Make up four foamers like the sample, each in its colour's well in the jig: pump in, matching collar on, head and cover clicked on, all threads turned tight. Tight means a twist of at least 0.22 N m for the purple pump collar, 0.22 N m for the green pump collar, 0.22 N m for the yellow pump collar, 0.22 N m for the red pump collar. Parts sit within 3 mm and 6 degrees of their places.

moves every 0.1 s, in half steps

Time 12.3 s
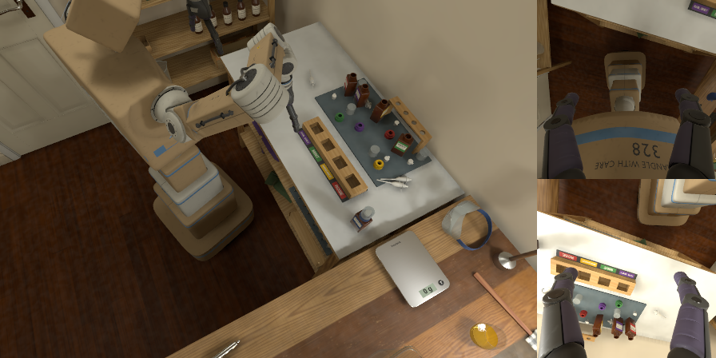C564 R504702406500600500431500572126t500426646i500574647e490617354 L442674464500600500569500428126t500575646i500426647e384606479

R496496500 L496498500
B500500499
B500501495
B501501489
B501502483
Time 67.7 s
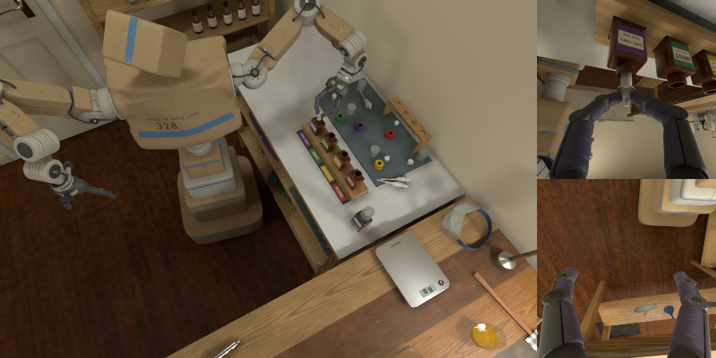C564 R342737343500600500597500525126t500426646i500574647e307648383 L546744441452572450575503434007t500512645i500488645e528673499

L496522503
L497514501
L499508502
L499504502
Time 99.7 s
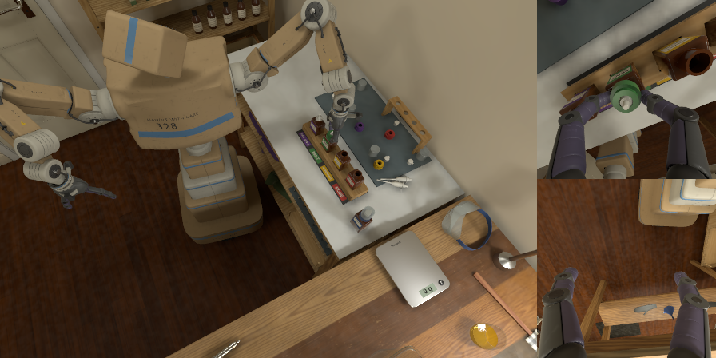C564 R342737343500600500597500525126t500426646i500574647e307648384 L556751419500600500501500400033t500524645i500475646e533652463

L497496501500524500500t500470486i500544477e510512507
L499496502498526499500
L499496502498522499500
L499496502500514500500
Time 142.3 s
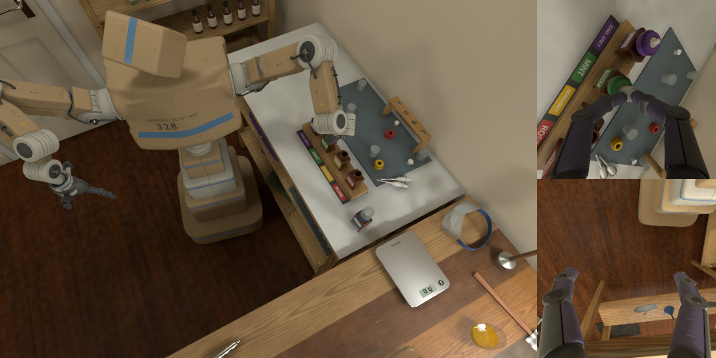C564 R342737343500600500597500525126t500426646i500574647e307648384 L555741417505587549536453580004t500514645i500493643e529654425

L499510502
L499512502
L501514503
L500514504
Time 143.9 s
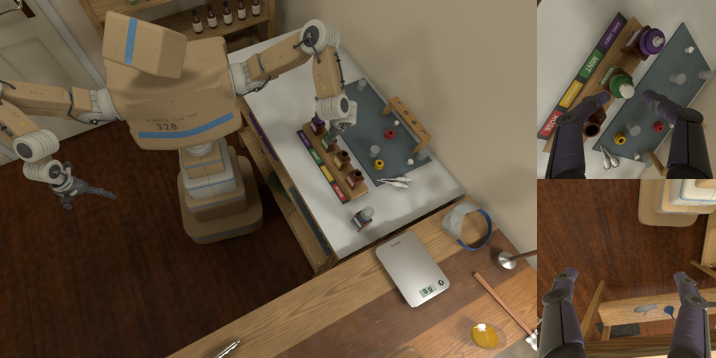C564 R342737343500600500597500525126t500426646i500574647e306648384 L556739417504594534537467587043t500530646i500471646e531651436

L501464512457500505500t500499500e498482616
L513468523471500503500
L528478537487502502500
L536496564496512503500
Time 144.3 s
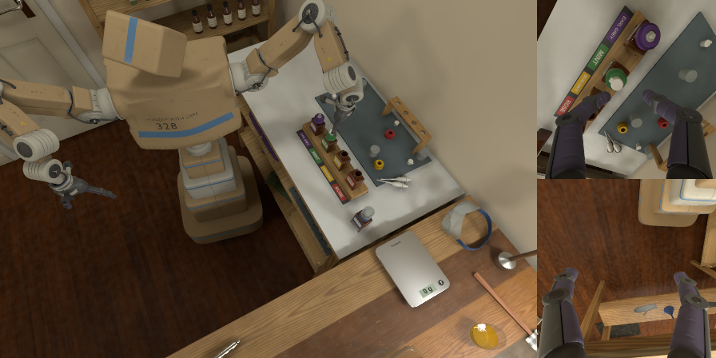C564 R342737343500600500597500525126t500426646i500574647e307648384 L559734422501599517539484591042t500529646i500471646e531649455

L534516590496524503500
L527536611495536504500
L520546617495544506500
L515554614493548505500
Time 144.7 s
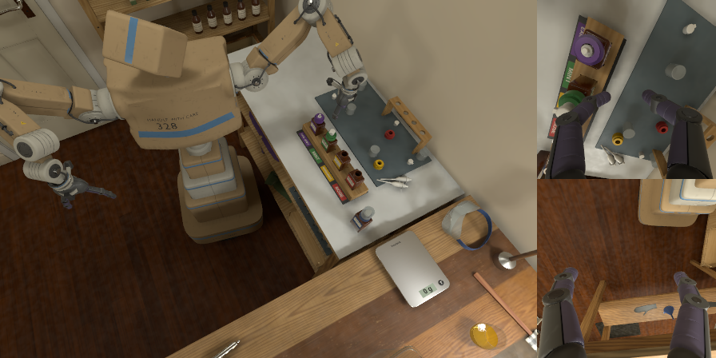C564 R342737344500600500597500525126t500426646i500574647e307648384 L565742444501599512562491578042t500529646i500471646e531654473

L510556614493550505500
L509558613494550503500
L509558613494548503500
L509560613492550503500
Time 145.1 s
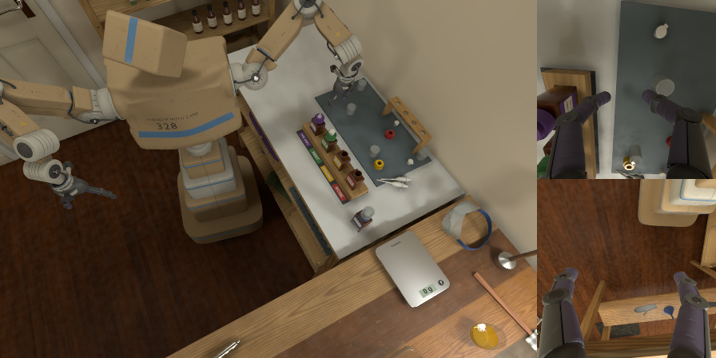C564 R342737344500600500597500525126t500426646i500574647e307648383 L568755467500600505585498552042t500529646i500471646e527660489

L509558611493548501500
L509562611494544499500
L507560603496538500500
L504552574498524499500
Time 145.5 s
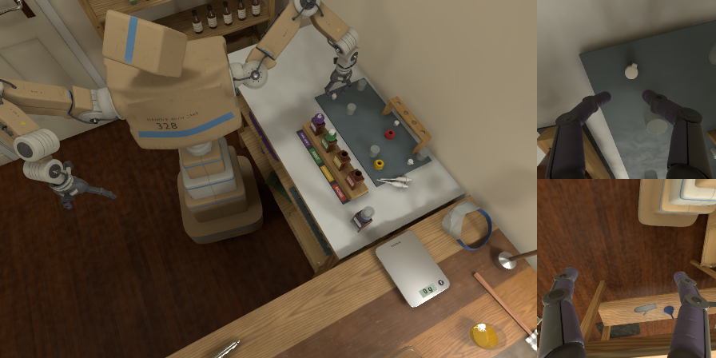C564 R342737344500600500597500525126t500426646i500574647e307648383 L570768488499600500597501525042t500529646i500471646e524666497

L503540547
L500522522501502498500
L498506508
hold
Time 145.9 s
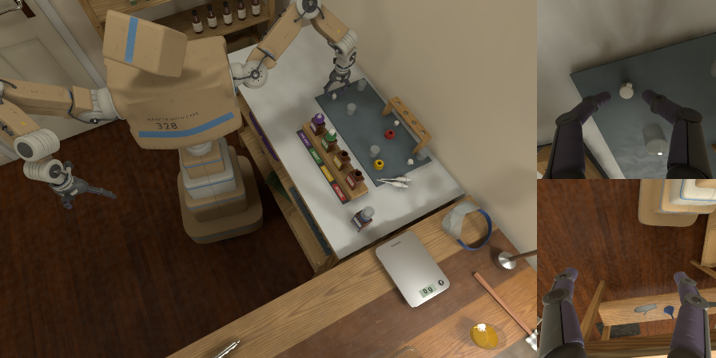C564 R342737344500600500597500525126t500426646i500574647e307648383 L570773492500600500597500523042t500529646i500471646e525669499

hold
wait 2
L498496499
hold
hold
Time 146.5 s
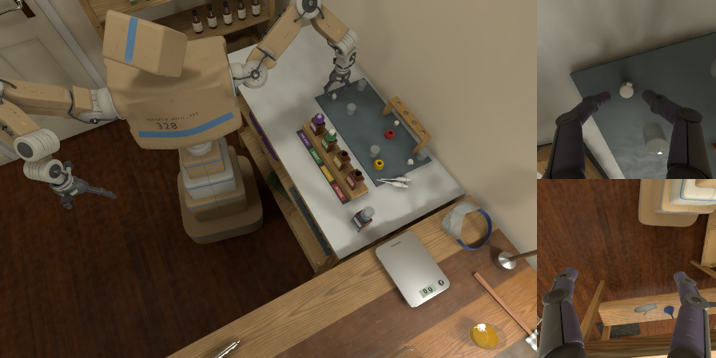C564 R342737344500600500597500525126t500426646i500574647e307648383 L570773492500600500597500523042t500529646i500471646e525669498

hold
L497504501498504499500t500495500i500505500
L497512501498506499500
L496514503t500495500
L497510501t500495500i500505500
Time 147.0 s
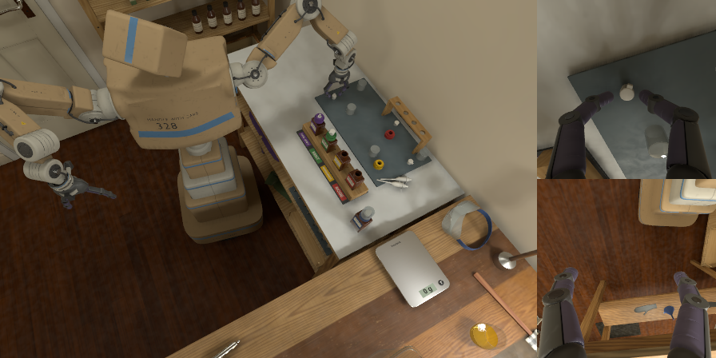C564 R342737344500600500597500525126t500426646i500574647e307648383 L570775492500600500598500520032t500524646i500475646e526670499

L497504501t500495500
L497500501t500495500i500504500
Lt500495500i500504500
Lt500495500i500504500
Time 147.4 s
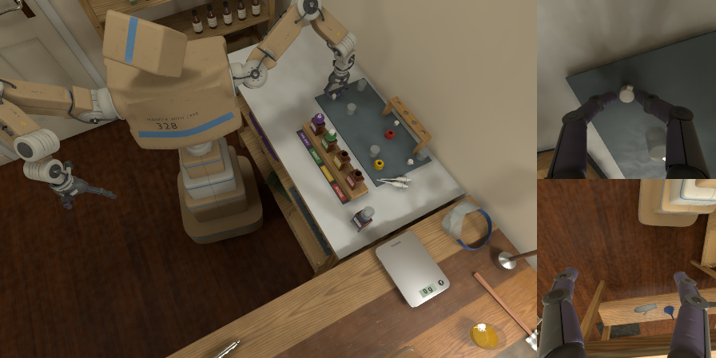C564 R342737344500600500597500525126t500426646i500574647e307648383 L570776492500600500598500520022t500518646i500480646e526671499

Lt500495500i500504500
L497494501t500495500i500504500
L497476496t500498499i500504499
L499456488500496500500t500494497i500511496
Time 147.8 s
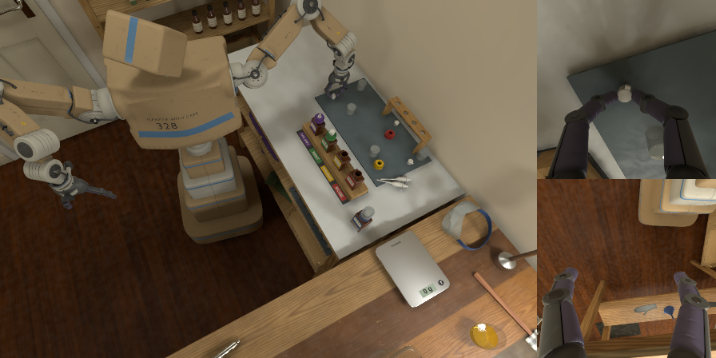C564 R342737344500600500597500525126t500426646i500574647e307648383 L570775492500600500598500520017t500515646i500481647e525670499

L498444465499478502500t500489495i500519492
L495442445499456502500t500488495i500519492
L496446435500436500500t500487495i500519492
L497452433500422500500i500518493
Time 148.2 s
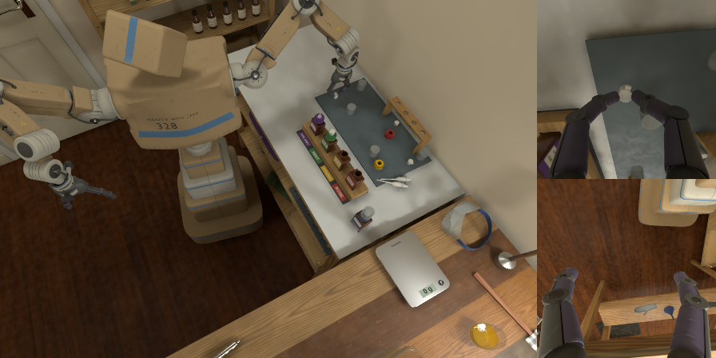C564 R342737343500600500597500525126t500426646i500574647e307648383 L570764482500600500589500546014t500514646i500484646e524665497

L494456434499418502500
L491458435499416502500
L486456436499418502500
L481456438500418500500
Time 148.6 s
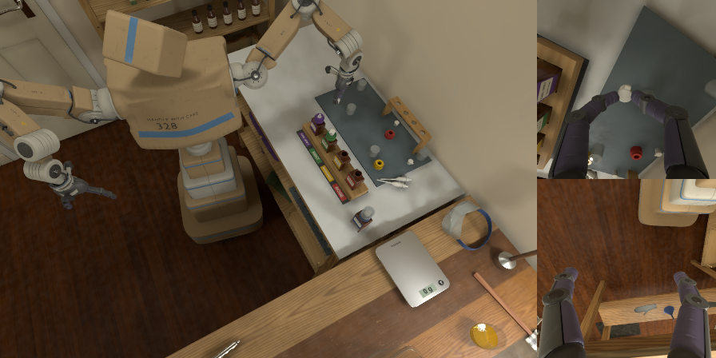C564 R342737343500600500597500525126t500426646i500574647e307648383 L568755468500600500548500588014t500514646i500483646e525664495

L474458441500418500500
L467456442497416501500
L462458448497418501500
L458458451499418502500e490472485
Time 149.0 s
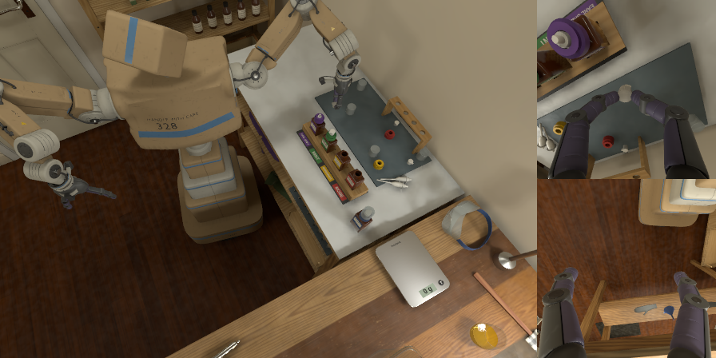C564 R342737343500600500597500525126t500426646i500574647e307648383 L562746456501600500491500600014t500514646i500483646e525662493

L453458453499416502500e487466482
L447458454499418502500e489476487
L446462456499430502500e492486494
L446466456499442502500
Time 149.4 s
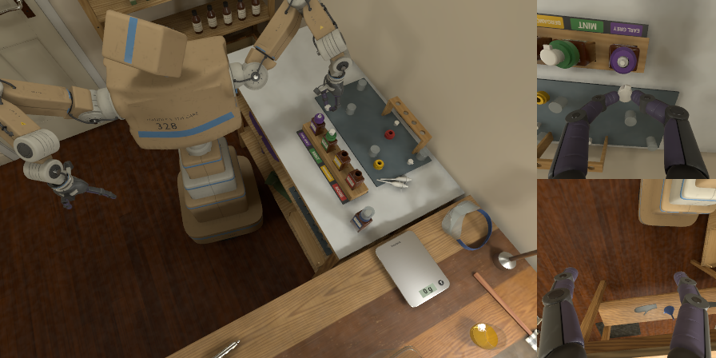C564 R342737343500600500597500525126t500426646i500574647e307648383 L552738446501600500439500580014t500514646i500483646e523657490

L458482464497464501500
L470498475497484501500
L485504490
L495502497
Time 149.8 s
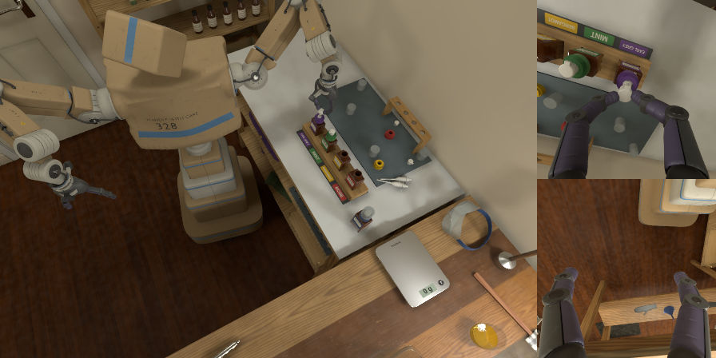C564 R342737343500600500597500525126t500426646i500574647e307648383 L546737440501600500427501568014t500514646i500483646e523656489

hold
hold
L497500505500500500500
L497504510501500498500
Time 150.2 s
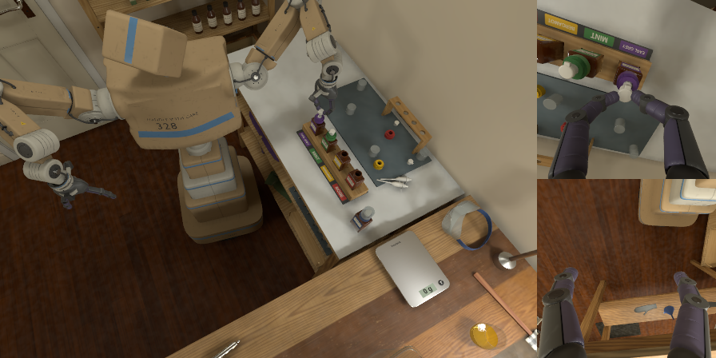C564 R342737343500600500597500525126t500426646i500574647e307648383 L546737440500600500427500569014t500514646i500483646e523657490

L498510508
L498514504
L499514502
L499510502
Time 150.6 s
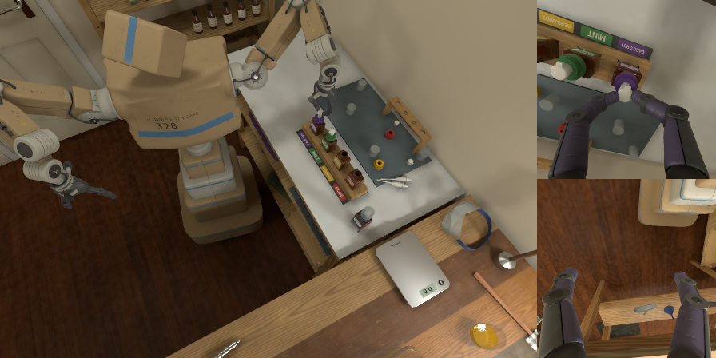C564 R342737343500600500597500525126t500426646i500574647e307648383 L546740441501600500427501569014t500514646i500483646e524658490

L498508504
L496506503
hold
L499502502
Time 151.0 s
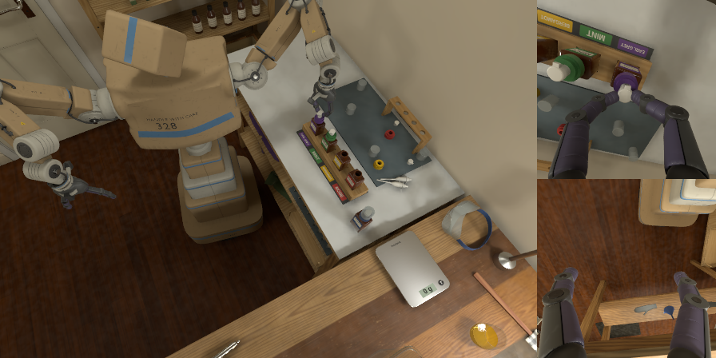C564 R342737343500600500597500525126t500426646i500574647e307648383 L545741441501600500427501568014t500514646i500483646e525659490

hold
hold
Lt500485493i500523490
L499504502t500478488i500533482
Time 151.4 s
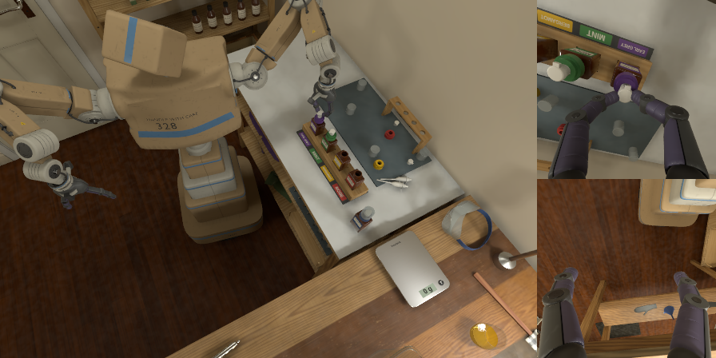C564 R342737343500600500597500525126t500426646i500574647e307648383 L545741441501600500427501568014t500514646i500483646e525659490

L499508502t500477488i500535481
L499512502t500477488i500535480
L499514502
L499514502
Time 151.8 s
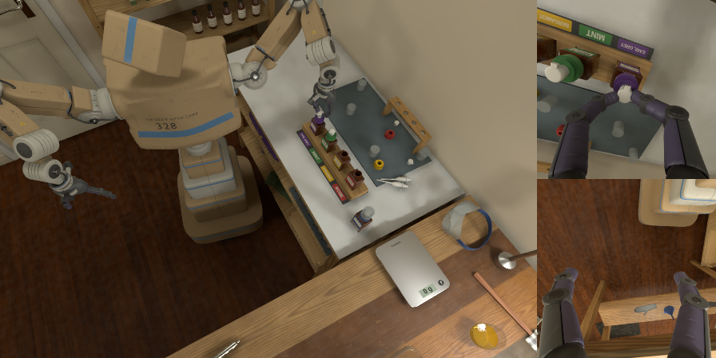C564 R342737343500600500597500525126t500426646i500574647e307648383 L545742441501600500427501568013t500513645i500484645e525659490

L499516502
L499518502502500501500
hold
L501514503
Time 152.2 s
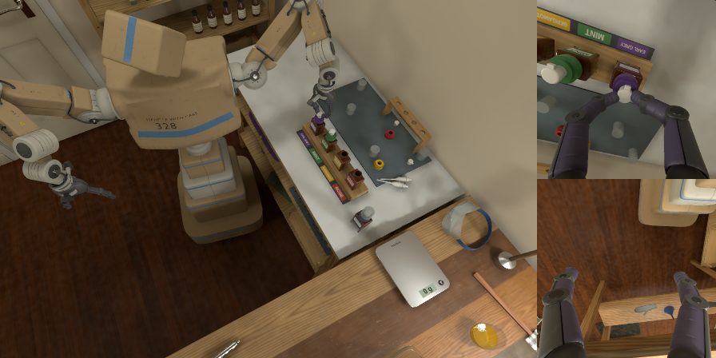C564 R342738343500600500597500525126t500426646i500574647e307648383 L545744441501600501427501568013t500513645i500484645e526660490

hold
hold
L500502500t500482492i500527488
L501496498t500494498i500510497
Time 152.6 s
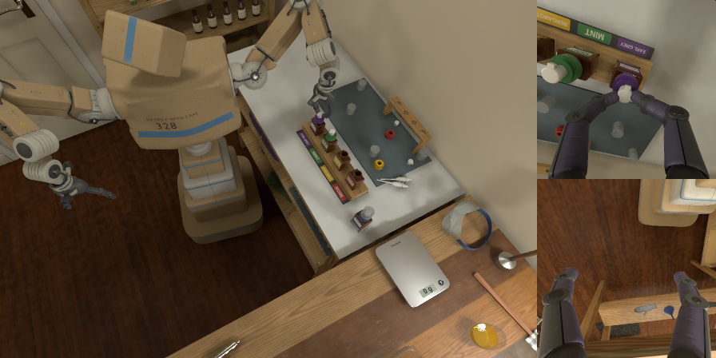C564 R342738343500600500597500525126t500426646i500574647e307648383 L546743441501600501427500568013t500513645i500484645e526660490

L501496498t500501500i500499500
L500494500t500503500i500497500
L499494502t500504500i500496500
L500490504t500519500i500483500
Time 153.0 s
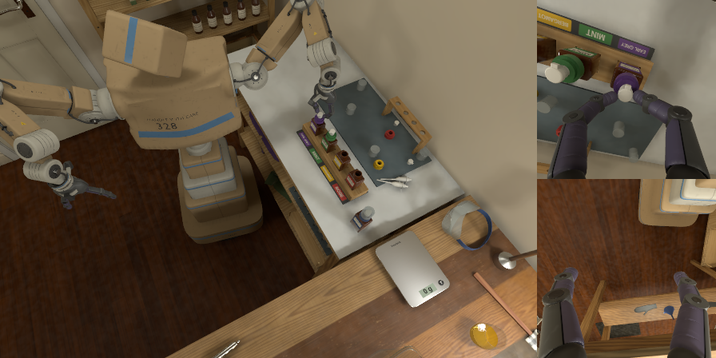C564 R342737343500600500597500525126t500426646i500574647e307648383 L546743441501600501427500568022t500518646i500480646e526659489

L503480506t500522500i500481500
L512472511t500517500i500486500
L536490530497496501500t500507500i500493500
L562518550496494503500
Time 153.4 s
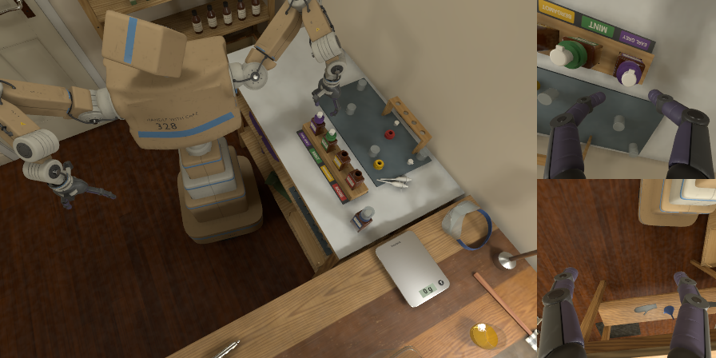C564 R342737343500600500597500525126t500426646i500574647e307648383 L551740445500600499426501567058t500538646i500463646e524658491

L583542566494490503500
L593554572493486505500
L599564579493484505500
L599566579493484505500
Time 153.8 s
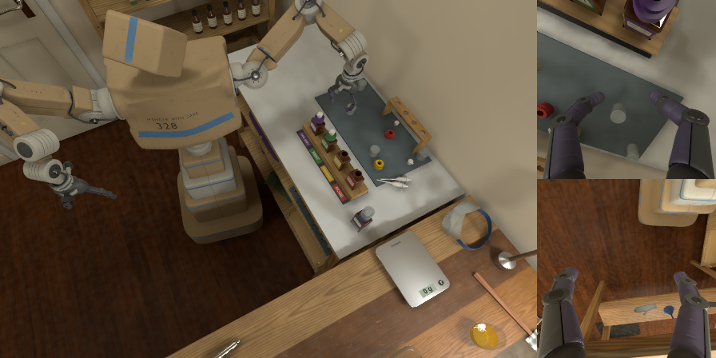C564 R342737344500600500597500525126t500426646i500574647e307648383 L570752459495600494420500560058t500538646i500463646e528665492

L593566576494484503500
L589568572496484503500
L564560554497490501500
L539548534
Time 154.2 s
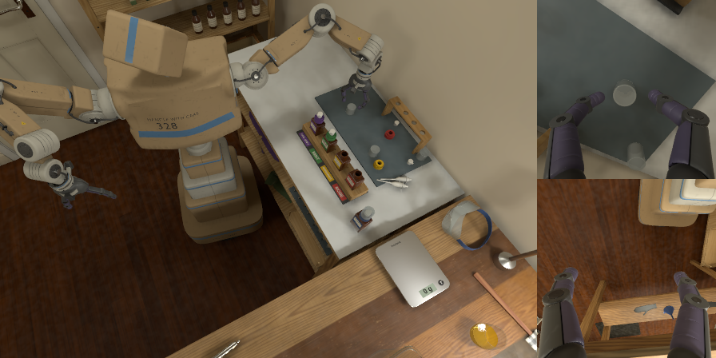C564 R342737343500600500597500525126t500426646i500574647e307648383 L586765471492599489415499553058t500538646i500463646e538675487

L517526516
hold
hold
hold
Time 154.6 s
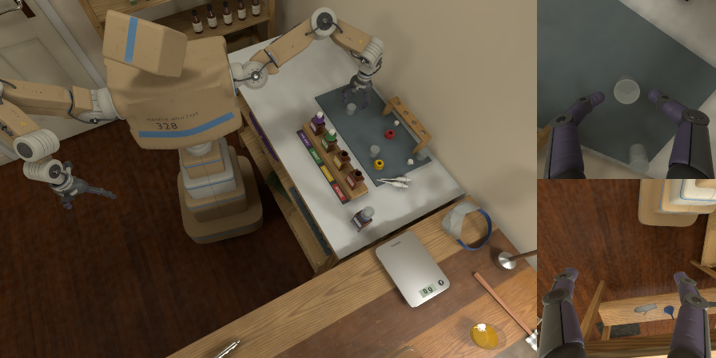C564 R342737343500600500597500525126t500426646i500574647e307648383 L588768472493599490415500553058t500538646i500463646e540678486

L497508501t500495500i500505500
L498516499500498500500
L498520499t500495500
L498516499t500495500i500505500
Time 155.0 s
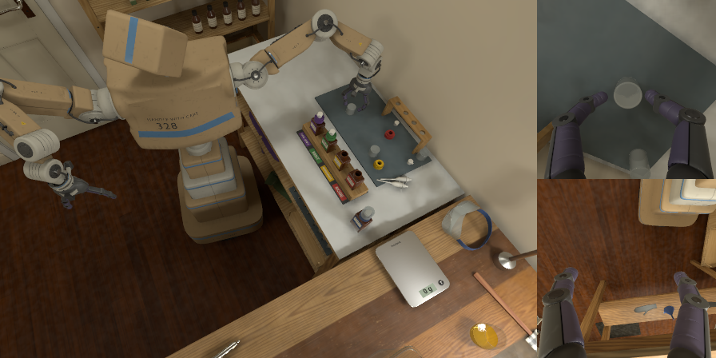C564 R342737343500600500597500525126t500426646i500574647e307648383 L588771472493599490414500552049t500533646i500467646e541680486

L496508500t500495500
Lt500495500i500504500
Lt500495500i500504500
Lt500495500i500504500
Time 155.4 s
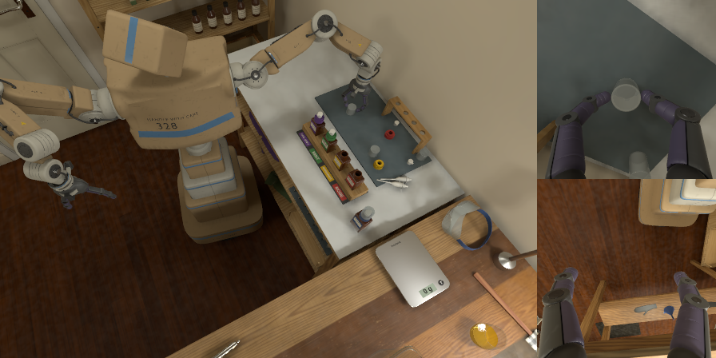C564 R342737343500600500597500525126t500426646i500574647e307648383 L588772472493599490414500552038t500526646i500472646e541680486

L499498502t500495500i500504500
L499494502t500499500i500500501
L498474504t500496498i500507498
L497450501t500491497i500516496
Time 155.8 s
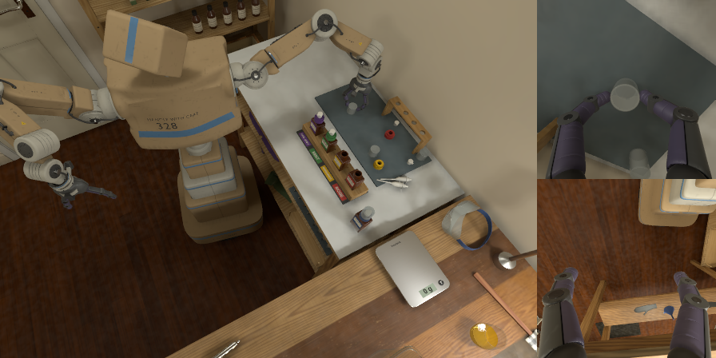C564 R342737343500600500597500525126t500426646i500574647e307648383 L588769472494599490414500552035t500524646i500473646e540679486

L489424487t500487496i500521493
L478408468i500519494
L464406447500502500500t500487496i500519494
L457410432e470440489
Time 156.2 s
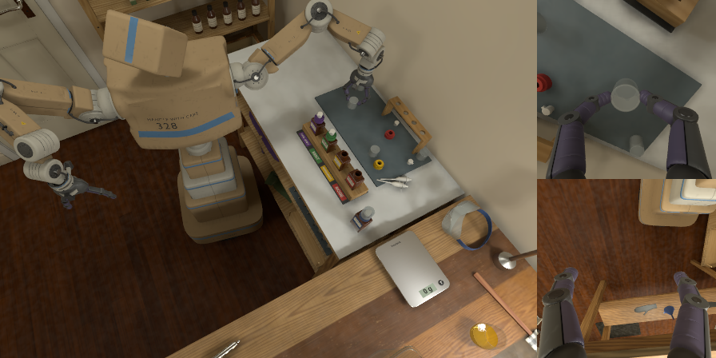C564 R342737343500600500597500525126t500426646i500574647e307648383 L583751464494599490415500552033t500524645i500474646e536670486

L452420423e471440482
L449426417499502502500e476450481
L446436413e483464484
L443442407e488470480
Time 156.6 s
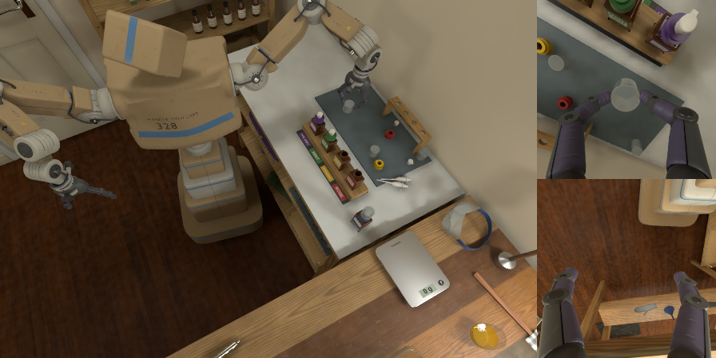C564 R342737343500600500597500525126t500426646i500574647e307647383 L573737446494599491415500553033t500524645i500474646e530659483

L439454405499502502500e487470473
L438466399e494474468
L438478402497502501500e503486468
L446488413
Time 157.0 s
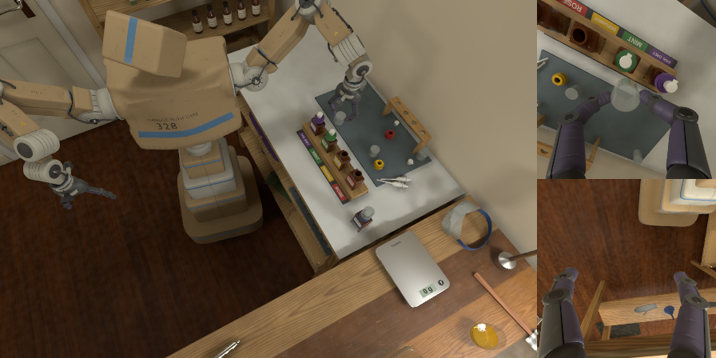C564 R342737343500600500597500525126t500426646i500574647e307647383 L561731426495599491416500554033t500524645i500474646e529653476

L462504439
L477514466
L490512485
hold
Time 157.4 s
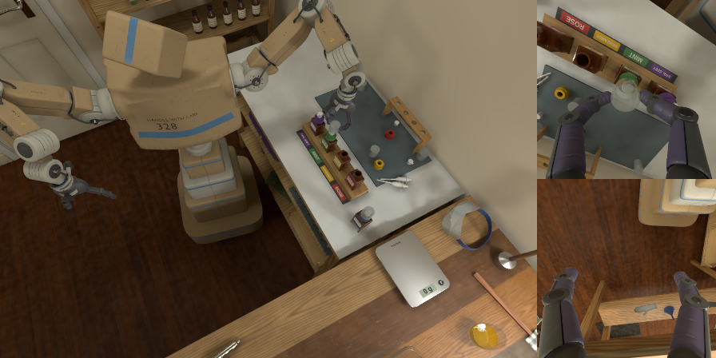C564 R342737343500600500597500525126t500426646i500574647e307648384 L557733419494599490416500554033t500524645i500474646e532655473

hold
hold
L495502504
L493508505
L495518504
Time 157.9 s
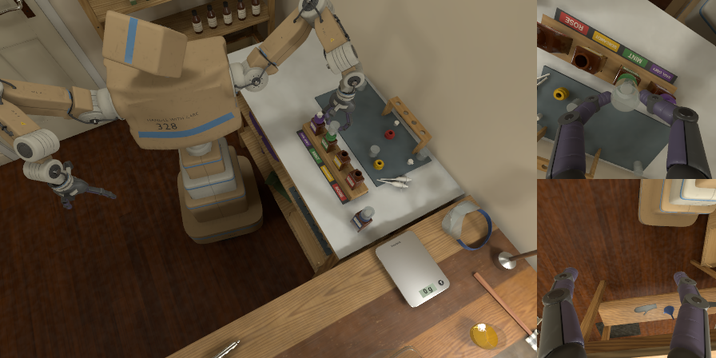C564 R342737343500600500597500525126t500426646i500574647e307648384 L556734420494599490416500555033t500524645i500474646e532656474

L498526504
L497528501
L497522501498500499500
L499516502
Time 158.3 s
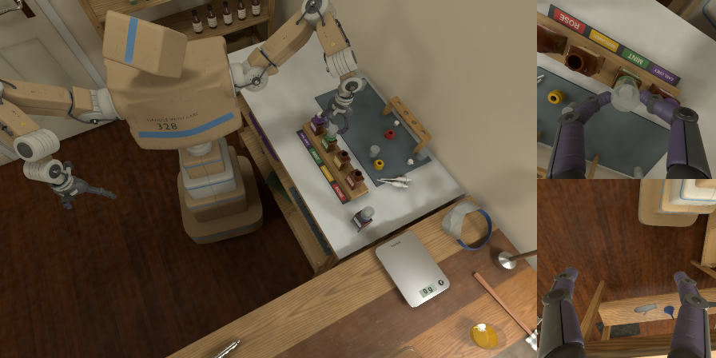C564 R342737343500600500597500525126t500426646i500574647e307648384 L556740420494599490416500554033t500524645i500474646e534659475

L498510504
hold
hold
hold
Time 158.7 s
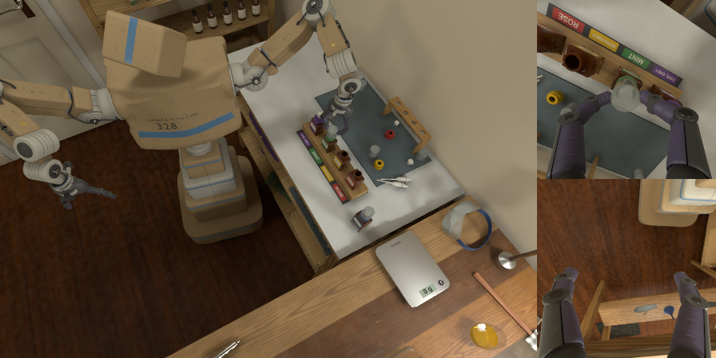C564 R342737343500600500597500525126t500426646i500574647e307648384 L556741420494599489416501554033t500524645i500474646e535660476

L500498500t500493498i500510497
L500496500t500499500i500501500
L500490500t500502500i500498500
L499482502t500504500i500496500
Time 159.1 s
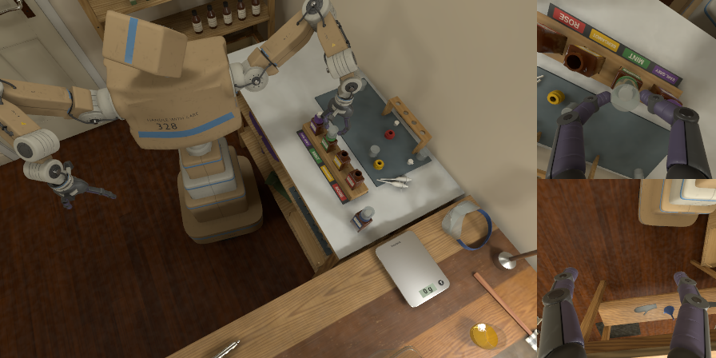C564 R342737343500600500597500525126t500426646i500574647e307648384 L556740419494599489416501554037t500526646i500472646e535660475

L495472504t500507500i500495500
L492468507t500507500i500495500
L478476516t500504500i500498500
L465490524
